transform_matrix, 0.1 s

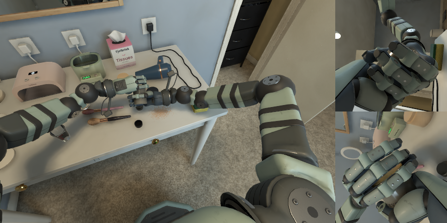R 519 -39 131, -22 88 42, 65 46 -60, 3, tips 19 29 101, 18 48 102, 4 41 102, -11 46 100. L 570 -103 123, 38 -75 -54, 47 66 -59, 3, tips 14 -29 102, 18 -52 103, 4 -37 100, -10 -46 102. Camera 125 -28 541, 57 -22 -80, -36 -93 0
right matrix: 0.725 0.653 -0.222 0.519 -0.143 0.457 0.878 -0.039 0.674 -0.604 0.424 0.131; gripper: 0.003; thumb: 0.019 0.029 0.101; index: 0.018 0.048 0.102; middle: 0.004 0.041 0.102; ring: -0.011 0.046 0.100
left matrix: -0.796 0.471 0.380 0.570 0.032 0.660 -0.750 -0.103 -0.604 -0.585 -0.540 0.123; gripper: 0.003; thumb: 0.014 -0.029 0.102; index: 0.018 -0.052 0.103; middle: 0.004 -0.037 0.100; ring: -0.010 -0.046 0.102

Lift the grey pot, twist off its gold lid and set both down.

right matrix: 0.723 0.646 -0.242 0.511 -0.129 0.471 0.873 -0.028 0.678 -0.600 0.424 0.135; gripper: 0.000; thumb: 0.016 0.051 0.092; index: 0.017 0.039 0.099; middle: 0.003 0.039 0.101; ring: -0.010 0.044 0.100
left matrix: -0.797 0.465 0.386 0.574 0.027 0.665 -0.746 -0.109 -0.603 -0.584 -0.543 0.122; gripper: 0.000; thumb: 0.017 -0.053 0.091; index: 0.017 -0.036 0.098
